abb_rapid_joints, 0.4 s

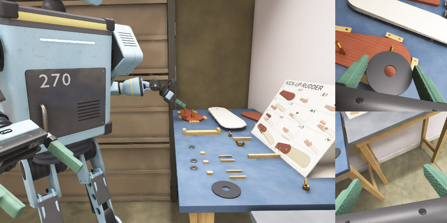R joints 33 60 -38 134 -149 55 38, 449 -220 165, 74 35 -58, 43 -90 1, 110. L joints -48 7 71 121 -125 43 2, 37 691 100, 52 59 -61, 76 -65 1, 78. Torso joints 507. Base. Camera 789 -321 348, -64 74 -23, 76 65 -2
T_ROB_R: MoveAbsJ [32.9,60.2,-37.5,134.0,-149.2,54.9,38.5], vmax, fine, tool0;
T_ROB_R: g_MoveTo 110.0;
T_ROB_L: MoveAbsJ [-48.2,7.4,70.9,120.7,-124.8,42.6,2.1], vmax, fine, tool0;
T_ROB_L: g_MoveTo 77.6;
Set_torso [507.0];
Set_base [0.0,0.0,0.0];

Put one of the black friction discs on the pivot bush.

T_ROB_R: MoveAbsJ [32.8,60.2,-37.5,134.0,-149.2,54.8,38.5], vmax, fine, tool0;
T_ROB_L: MoveAbsJ [-43.8,15.0,69.9,114.3,-127.6,44.3,4.0], vmax, fine, tool0;
T_ROB_L: g_MoveTo 59.6;
